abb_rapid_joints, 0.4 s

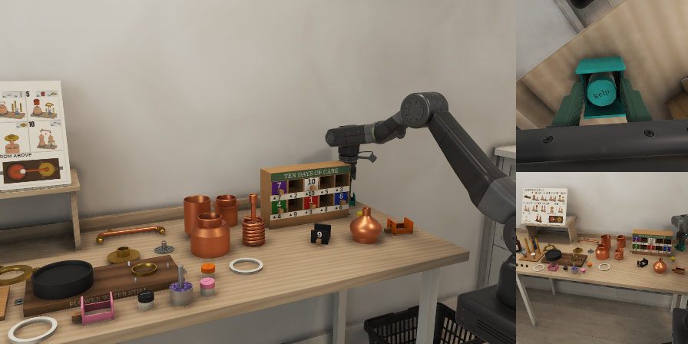R joints -11 58 43 0 78 131, 744 72 35, 0 0 -100, -87 49 0, 42. Torso joints 312. Base. Camera -600 1034 506, 89 -40 -23, -41 -91 0
MoveAbsJ [-11.4,58.2,43.3,0.0,78.1,130.7], vmax, fine, tool0;
g_MoveTo 42.0;
Set_torso [311.8];
Set_base [0.0,0.0,0.0];

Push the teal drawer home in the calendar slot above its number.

MoveAbsJ [-12.0,58.3,40.0,-0.3,81.6,131.4], vmax, fine, tool0;
g_MoveTo 47.7;
Set_base [0.0,-0.2,0.0];
